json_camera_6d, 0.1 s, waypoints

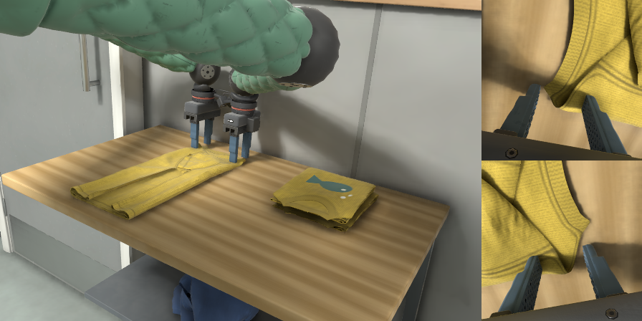R -3 -13 1229, -8 94 33, 55 -23 80, 48. L -115 -54 1313, -8 94 33, -55 23 -80, 48. Base. Camera 1283, 5 -93 -37
{"right": {"position": [-0.003, -0.013, 1.229], "rotation": [-0.830, -0.244, 0.502, 0.552, -0.230, 0.801], "gripper": 0.048}, "left": {"position": [-0.115, -0.054, 1.313], "rotation": [0.828, 0.242, -0.505, -0.555, 0.231, -0.799], "gripper": 0.048}, "base": [0.000, 0.000, 0.000]}

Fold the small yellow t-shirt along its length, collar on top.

{"right": {"position": [-0.003, -0.008, 1.231], "rotation": [-0.830, -0.243, 0.503, 0.553, -0.231, 0.801], "gripper": 0.048}, "left": {"position": [-0.115, -0.050, 1.315], "rotation": [0.829, 0.243, -0.504, -0.555, 0.239, -0.797], "gripper": 0.048}, "base": [0.000, 0.000, 0.000]}
